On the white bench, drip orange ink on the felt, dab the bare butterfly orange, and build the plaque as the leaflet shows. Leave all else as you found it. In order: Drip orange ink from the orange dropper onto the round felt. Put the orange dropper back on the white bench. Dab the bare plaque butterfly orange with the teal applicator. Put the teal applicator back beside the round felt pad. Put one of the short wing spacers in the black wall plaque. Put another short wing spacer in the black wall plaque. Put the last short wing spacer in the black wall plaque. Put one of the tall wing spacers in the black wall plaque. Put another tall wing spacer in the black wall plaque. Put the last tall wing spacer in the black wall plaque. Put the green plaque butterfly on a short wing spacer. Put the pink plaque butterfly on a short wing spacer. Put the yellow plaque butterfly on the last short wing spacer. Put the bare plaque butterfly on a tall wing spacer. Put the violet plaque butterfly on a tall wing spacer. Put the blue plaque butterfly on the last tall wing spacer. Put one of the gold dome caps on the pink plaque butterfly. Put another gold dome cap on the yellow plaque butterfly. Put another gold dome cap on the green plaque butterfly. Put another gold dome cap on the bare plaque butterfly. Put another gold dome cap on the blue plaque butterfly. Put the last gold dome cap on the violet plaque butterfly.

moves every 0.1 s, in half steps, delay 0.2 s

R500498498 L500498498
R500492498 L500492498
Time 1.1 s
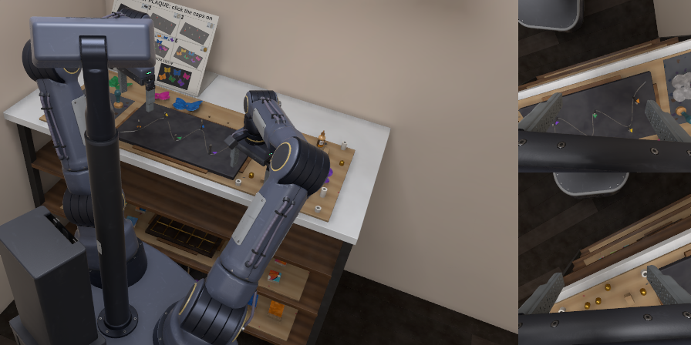C540 R523728507500600500427500569110e538653432 L439710557500600500427500568110e411641485

R500480498e500482500 L499478496e500482500
R499462496e500464500 L499462496e500464500
R499452496e500454500 L501452496e500454500
R501454496e500456500 L500454498e502456502
R500466498e502462502 L500464498e502460502
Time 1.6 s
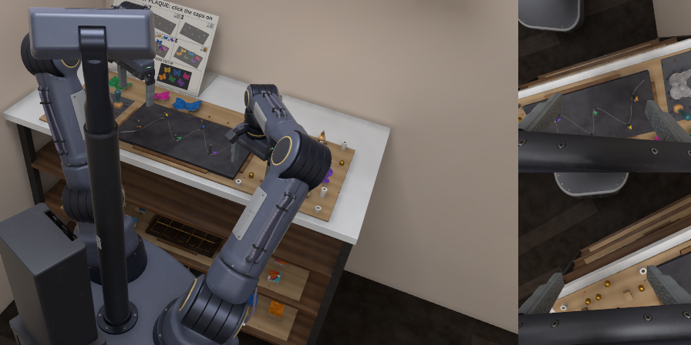C540 R523722507500600500427500569110e538649432 L439705557500600500427500568110e410638485

R500482498e502478502 Le500476502
hold
L499498496
hold
hold
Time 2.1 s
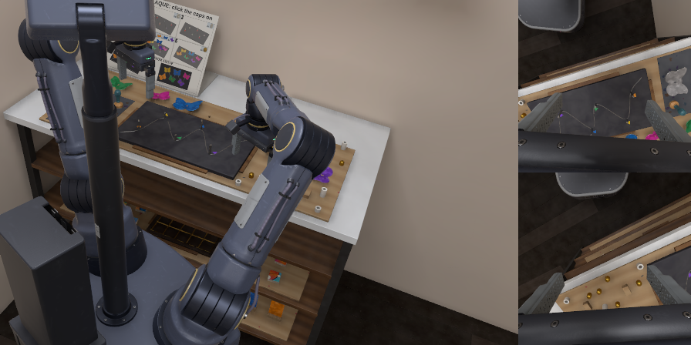C540 R523717507500600500427500569110e538641432 L439699557500600499427500568110e410630485

hold
B504504505
B512512514
B521521525
L499502506 B529530534
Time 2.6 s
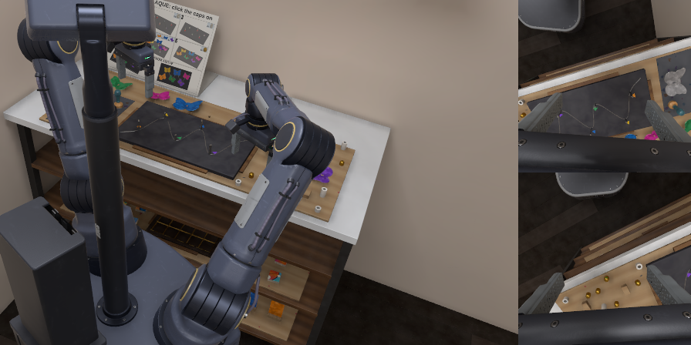C540 R522716509500600500427500568110e538641433 L438699558500600500426500568110e410630485

B536537542
B541543549
B543546553
B545547555
B546548556
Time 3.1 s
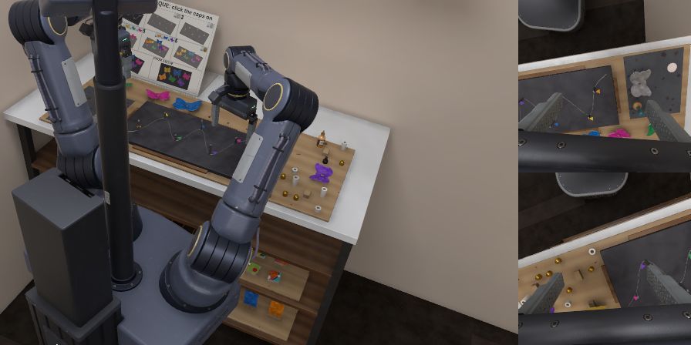C540 R506717543500600500418500557110e533641466 L416699580500600500417500556110e400630502

B543546553
B538541547
B533534540
B525525530
B518518521
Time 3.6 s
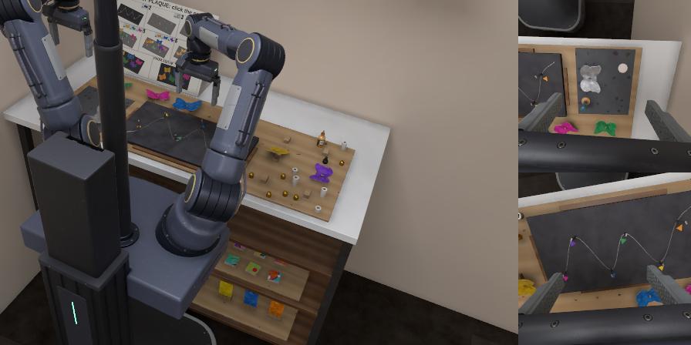C540 R478717582500600500409500540110e519641512 L382699601500600499408501540110e381630521

B508508509
hold
hold
hold
hold
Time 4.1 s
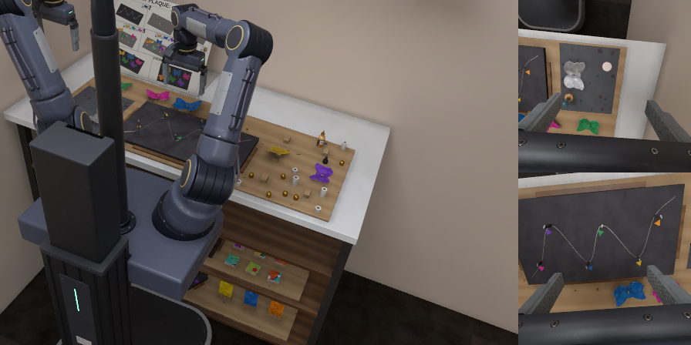C540 R470716591500600500407500536110e512641527 L373699605500600500406500535110e374630527

hold
hold
hold
E494502
E473509
E441520
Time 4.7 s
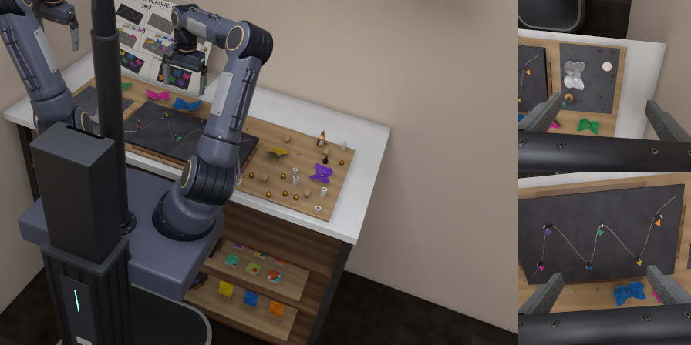C540 R469717591500600500407500536110e512641527 L373699605500600500406500535110e374630527

E406532
E378542
E362548
E360548
E373544
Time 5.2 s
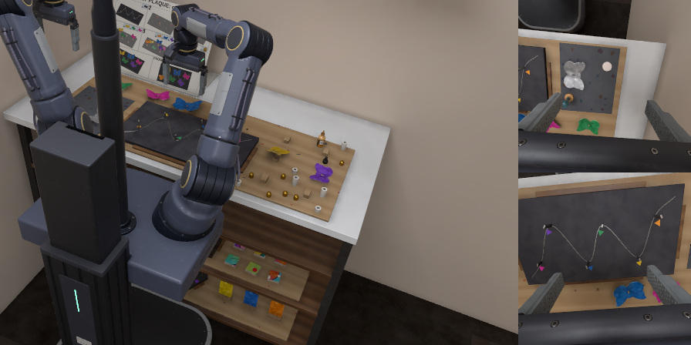C540 R469717591500600500407500536110e512641527 L373699605500600500406500535110e374630527

E400535
E437522
hold
hold
hold
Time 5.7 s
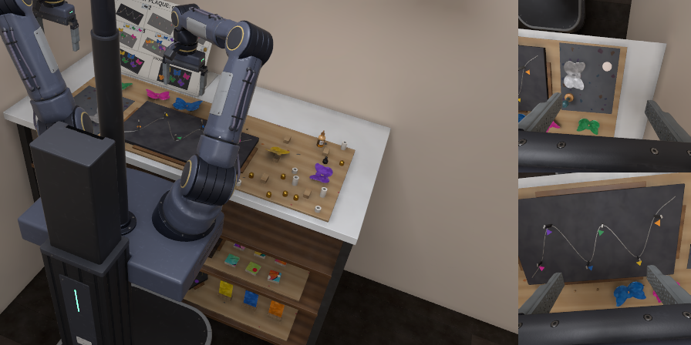C540 R469717591500600500407500536110e512641527 L373699605500600500406500535110e374630527

hold
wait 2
R523506498503498501500 L511492511493500503500
R547514499506496500496 L518484525485500506500
R580516501513492501500 L526482535479500508500
R597512501518488502486 L524480534479500508500
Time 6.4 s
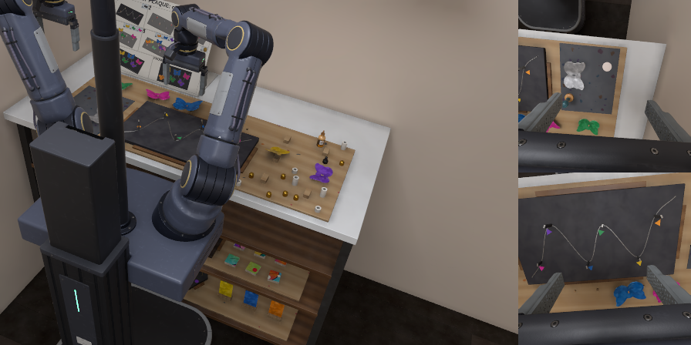C540 R471717591500600501406500535110e513641526 L373698606499600498406500535110e374630529

R610508500520486503500 L522480530480500510500
R610506502522486502490 L519482527484500508500
R610506502523486500500 L514490514491500504500
R610506502523486500491 L505496502
R608506501523486500500
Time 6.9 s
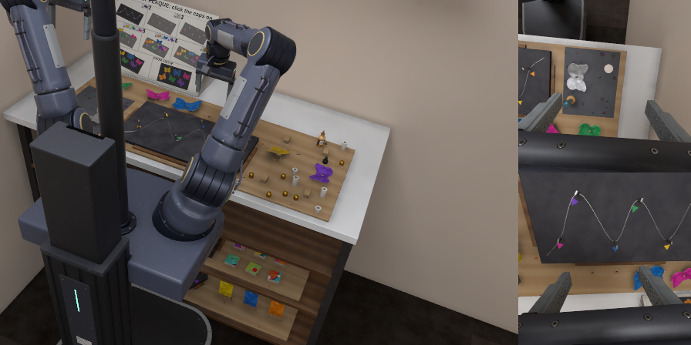C540 R495721592497599516403493525086e526638514 L379694615492598480406500535110e377635548

R610506502523486500490
R611508504523486498500
R608510503523488498490
R608510503522488496500
R610512502524488495491e549524470
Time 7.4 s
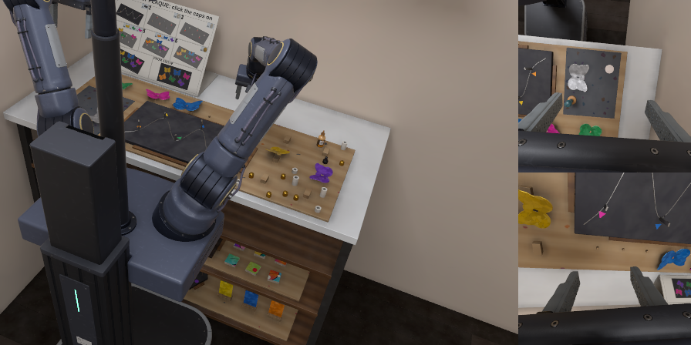C540 R524723594494593536401490510067e537638501 L380693616492597479406500535110e377636550

R608514503524486495500e554532473
R610516502524488495493
R606516502522488496500
R606522502522488496500
R604528503524488495500
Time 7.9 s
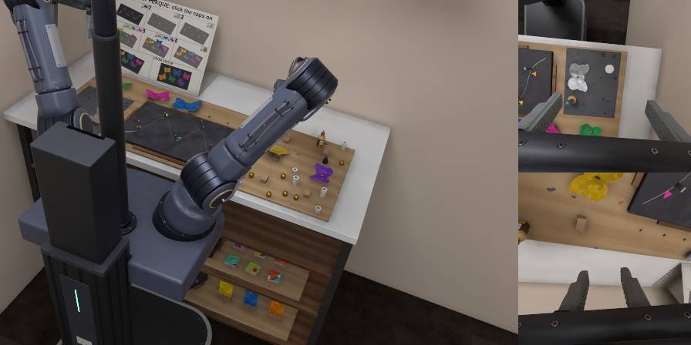C540 R553726596492584553400493497041e549645493 L380693616492597479406500535110e377636550

R603536501523490493500
R591548501519492493500
R578558502515494494500
R552558501
R527546498
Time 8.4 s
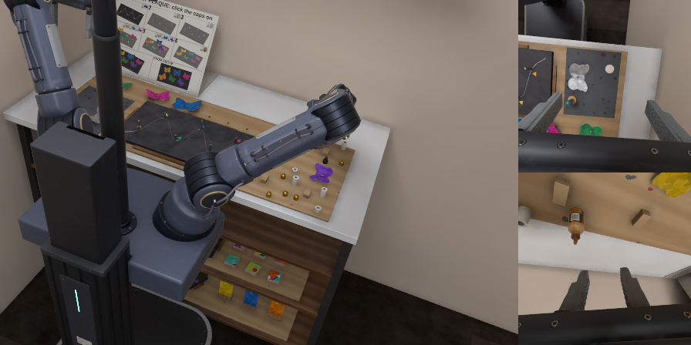C540 R580735597490573567401499486041e565662488 L380693616492597479406500535110e377636550

R507526497
R501508497
hold
R497498499
hold
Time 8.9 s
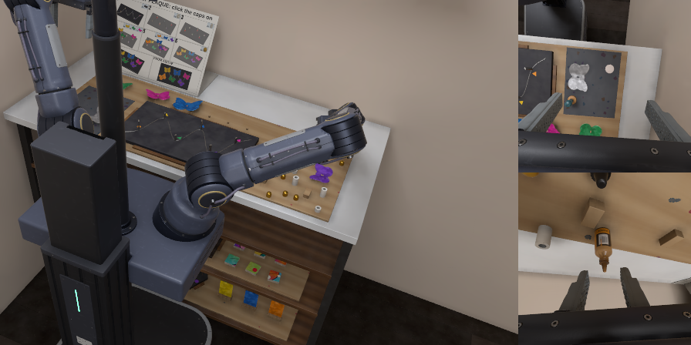C540 R588746597490571570401500485041e571672488 L380693616492597479406500535110e377636550

hold
L497498499
R497496497 L497498497
L497498497
hold
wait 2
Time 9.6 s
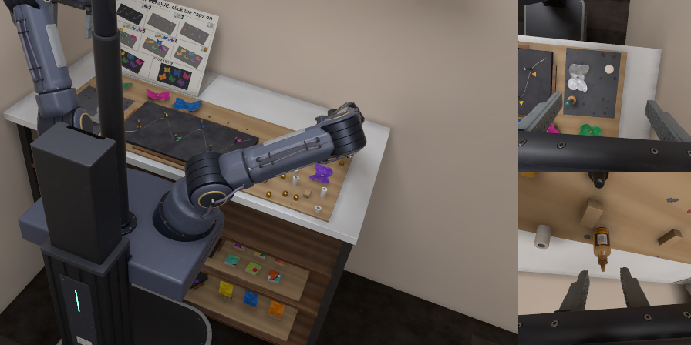C540 R587745597490571570401500485041e571671488 L380693615492597479406500535110e377636550

R500516500
R500536500
R501550502
R500554500
R497544499
R497530499
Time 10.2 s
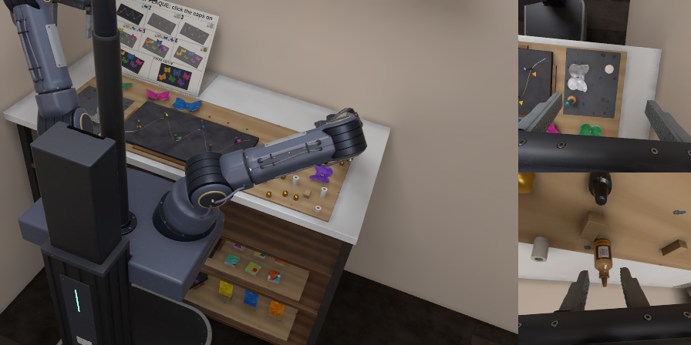C540 R587752597490571570401500485041e573675489 L380693616492597479406500535110e377636550

R497514499
R499504498
R499498498501500502500
R499498498501500502497
hold
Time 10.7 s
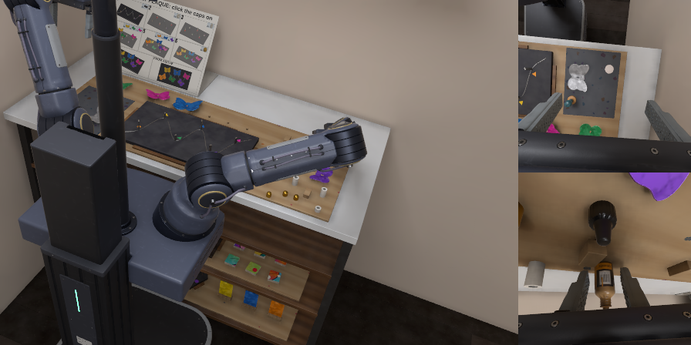C540 R587759597490571570401500485041e574680490 L380693616492597479406500535110e377636550

hold
hold
R497498499500500500497
hold
R499498498500500500497
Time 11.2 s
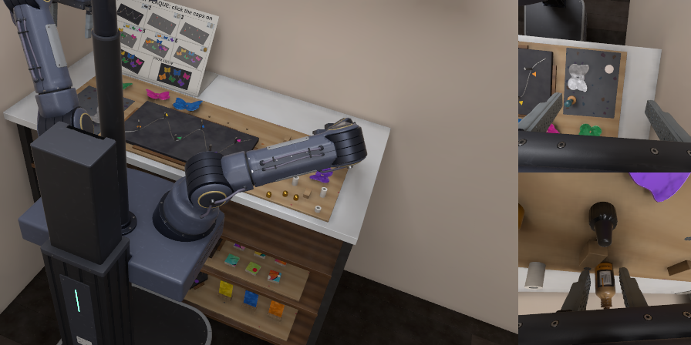C540 R587759597489571570401499485038e575681490 L380693616492597479406500535110e377636550

hold
R499498498502500499497
hold
R497498499500500500497
hold
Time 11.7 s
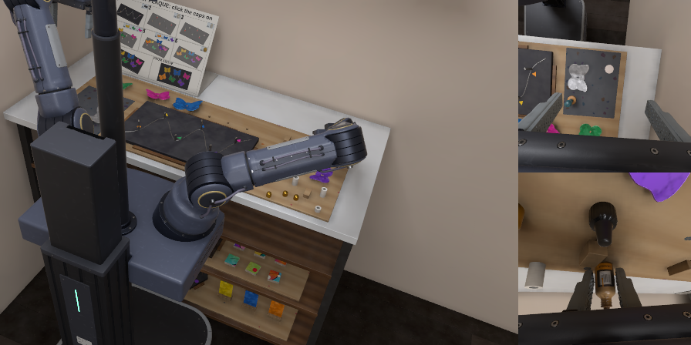C540 R587759597489570570401500485029e575681489 L380693616492597479406500535110e377636550

R500498500500500500497
hold
R499498498500500500497
hold
hold
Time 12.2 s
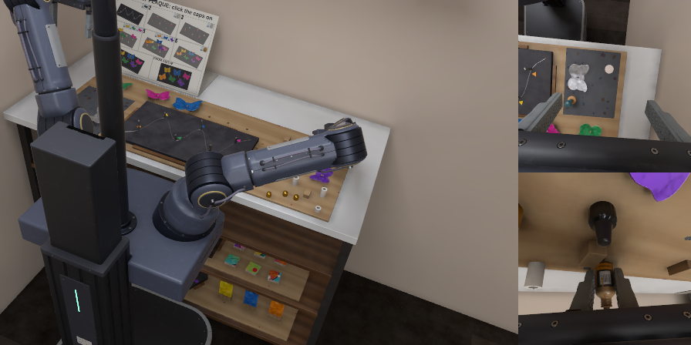C540 R587759597489570570401499485024e575681490 L380693616492597479406500535110e377636550

hold
R493478498
R483458500
R451448502497502508500
R418454504494506517500
R393464505490510525500
R384472504488512530500
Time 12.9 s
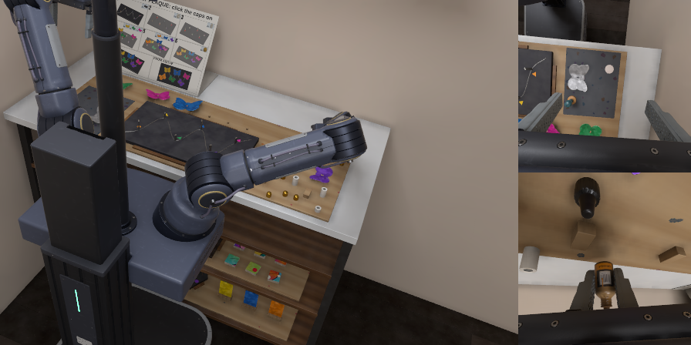C540 R583753598488571570401497486024e572675489 L380693615492597479406500535110e377636550

R379478504485514534500
R379482504484514536500
R378484507484514536500
R380486506483514534500
R382488505483514533500
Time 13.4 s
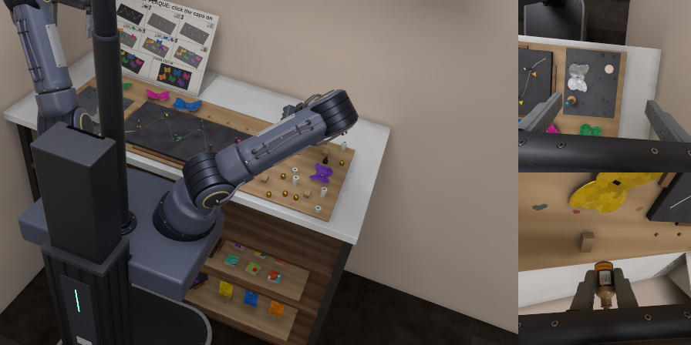C540 R553746599476574563405470499024e563661495 L380693616492597479406500535110e377636550

R377490505481514533500
R379490504481514533500
R381490503481514533500
R377492505481514533500
R379492504478514532500
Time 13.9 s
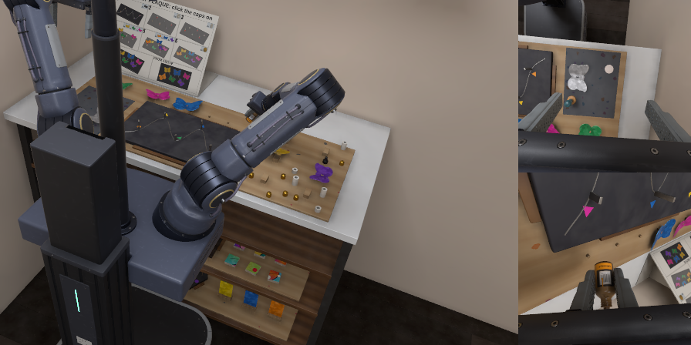C540 R522743601461574555419444518024e555654505 L379693616492597479406500535110e377636550

R379492504478512532500
R381494503477512530500
R381494503477514530500
R379494504475514529500
R382496505475512529500
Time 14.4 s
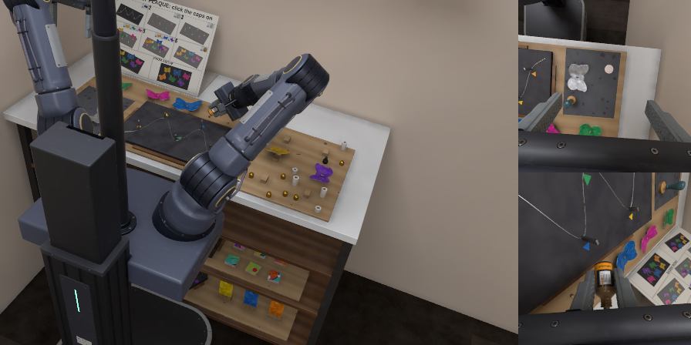C540 R490742602447571546441430540024e546653517 L379693616492597479406500535110e377636550

R382496505475512529500
R382496505475512529500
R381496503474512527500
R381496503474512527500
R381496503474510527500
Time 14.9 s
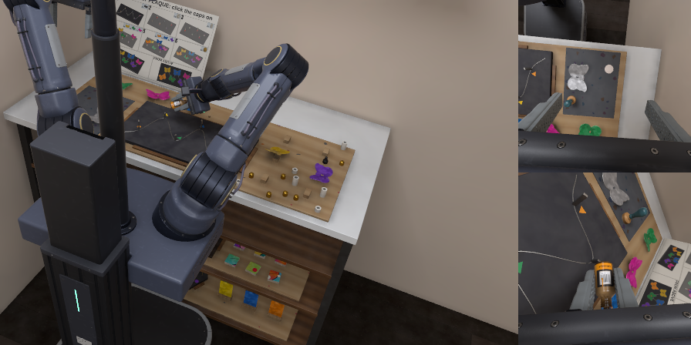C540 R458741603434565537466430563024e535656531 L379693616492597479406500535110e377636550

R384498504472510528500e455540556
R384498504472510526500e450542554
R384500504472510526500
R382500505471510524500
R384500504469510525500
